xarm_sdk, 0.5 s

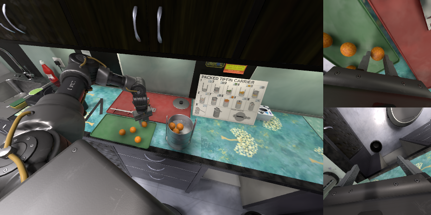R 355 -523 327, 0 0 -100, 0 100 0, 110. L 469 407 43, 0 0 -100, 86 -51 0, 37. Base. Head 33 44. Camera 120 44 663, 61 39 -69, 54 -84 0
right.set_servo_cartesian([355.1, -523.3, 326.7, 180.0, 0.0, 180.0])
right.set_gripper_position(850)
left.set_servo_cartesian([469.0, 407.0, 42.8, -179.9, 0.0, 59.1])
left.set_gripper_position(287)
base.move(0.0, 0.0, 0.0)
head.move(32.7, 44.0)

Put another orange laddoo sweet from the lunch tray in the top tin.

right.set_servo_cartesian([355.0, -523.6, 326.6, 180.0, 0.0, 180.0])
left.set_servo_cartesian([480.2, 360.1, 117.8, -180.1, 0.0, 52.7])
left.set_gripper_position(257)
